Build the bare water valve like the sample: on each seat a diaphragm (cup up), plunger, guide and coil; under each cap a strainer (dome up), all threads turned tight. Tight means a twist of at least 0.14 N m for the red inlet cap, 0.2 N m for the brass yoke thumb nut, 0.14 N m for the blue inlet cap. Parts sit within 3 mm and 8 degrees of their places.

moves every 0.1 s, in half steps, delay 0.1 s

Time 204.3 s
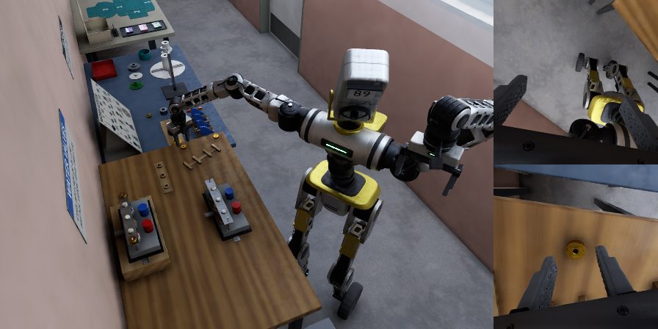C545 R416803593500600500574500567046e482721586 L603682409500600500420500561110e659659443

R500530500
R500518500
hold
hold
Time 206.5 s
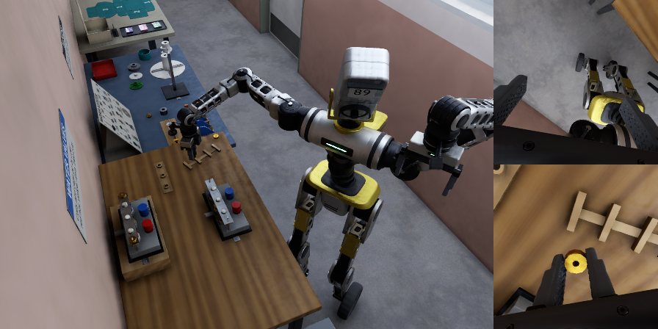C545 R436787547499600500511500599025e491717593 L603682409500600500420500561110e659658443

R541474411500448498500
R541474409500448500500
R541474409500448500500
R541474411500448498500
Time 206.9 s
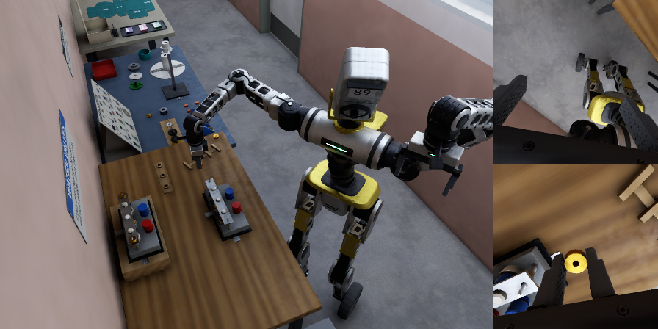C545 R444781530499600500476499597025e484717587 L603682409500600500420500561110e659658443

R541476411500448498500
R541478409498448500500
R541478409498448500500
R541478409500450500500
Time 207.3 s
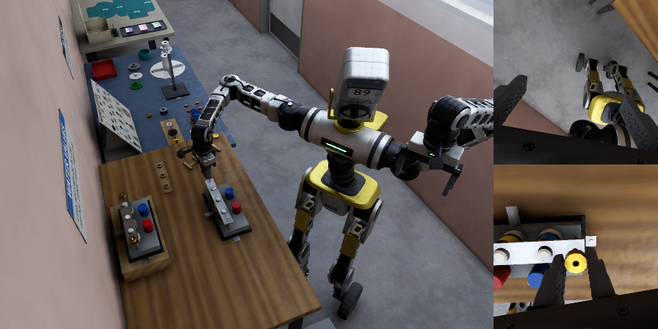C545 R453776510500600500439500579025e474719576 L603682409500600500420500561110e659658443

R541480409500450500500
R541482407500448500500
R541484407500448500500e462496414 Le500500502
R541488409500450500500
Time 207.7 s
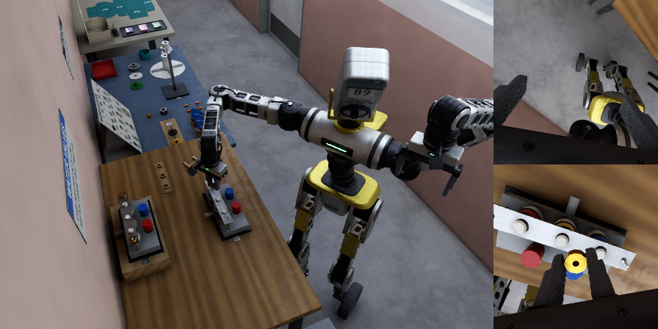C545 R462772489500600500413499549025e464719558 L603682409500600500420500561110e659658443

R541492409498458500500
R541500411498468498500
R532512432500478500500
R521520454500486500500
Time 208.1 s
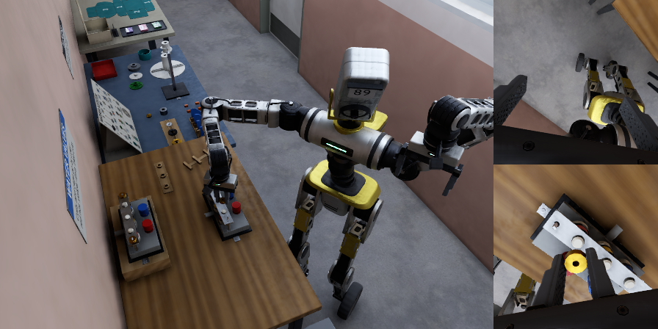C545 R471771469500600500402500522025e460720539 L603682409500600500420500561110e659658443

R509516479
hold
R500500500
hold
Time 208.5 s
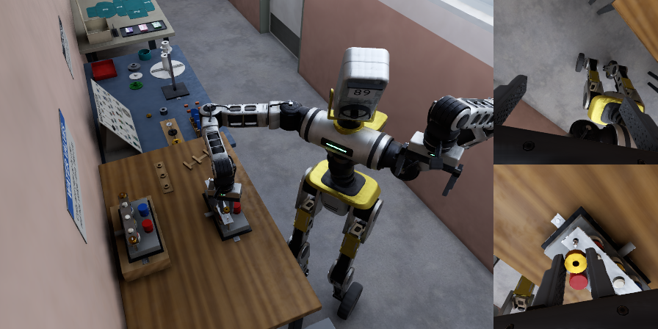C545 R473774465500600500402500518025e459720536 L603682409500600500420500561110e659658443

R500502500
R500520500
R500540500
R500542500
